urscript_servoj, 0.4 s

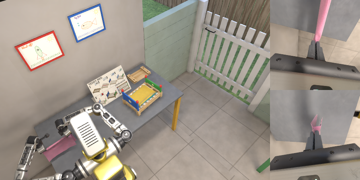R joints 106 -5 -93 76 98 -88 160, 435 103 250, 16 0 -99, -97 -18 -15, 2. L joints 100 66 -86 109 92 -94 -47, 437 301 247, 15 -1 -99, -99 1 -15, 2. Torso joints 399. Base. Camera -559 56 1606, 55 -37 -75, -62 -78 -7
servoj([1.8515, -0.0819, -1.6308, 1.3243, 1.7074, -1.5331, 2.7862]) # right
rq_move(250) # right
servoj([1.7404, 1.1481, -1.5046, 1.9024, 1.6104, -1.6360, -0.8275]) # left
rq_move(249) # left
set_torso([0.399])
set_base([0.000, 0.000, 0.0000])

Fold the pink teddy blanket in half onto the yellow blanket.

servoj([1.9882, -0.0623, -1.5686, 1.3218, 1.7518, -1.6109, 2.7621]) # right
rq_move(248) # right
servoj([1.8611, 1.1149, -1.4165, 1.8870, 1.6627, -1.7544, -0.7961]) # left
rq_move(248) # left
set_base([0.000, 0.000, -0.0005])
